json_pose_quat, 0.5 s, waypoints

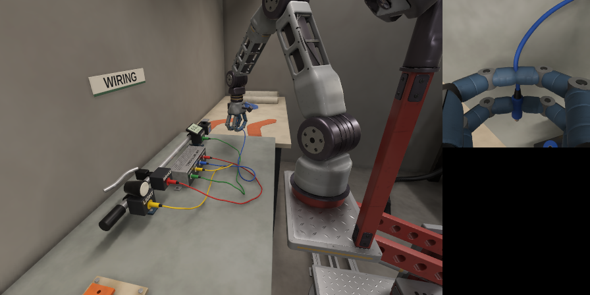R 616 -375 86, 0 0 -100, 47 88 0, 0, tips 18 -5 128, 18 4 128, -18 11 128, -18 -10 128. Base. Camera 452 629 469, 22 -88 -42, -97 -22 -3
{"arm": {"position": [0.616, -0.375, 0.086], "rotation": [0.002, -0.240, -0.971, -0.002], "gripper": 0.000, "thumb": [0.018, -0.005, 0.128], "index": [0.018, 0.004, 0.128], "middle": [-0.018, 0.011, 0.128], "ring": [-0.018, -0.010, 0.128]}, "base": [0.000, 0.000, 0.000]}

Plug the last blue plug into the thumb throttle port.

{"arm": {"position": [0.656, -0.382, 0.096], "rotation": [0.003, -0.010, -1.000, -0.003], "thumb": [0.019, 0.014, 0.112], "index": [0.018, -0.026, 0.100], "middle": [-0.018, -0.021, 0.103], "ring": [-0.018, 0.021, 0.103]}}
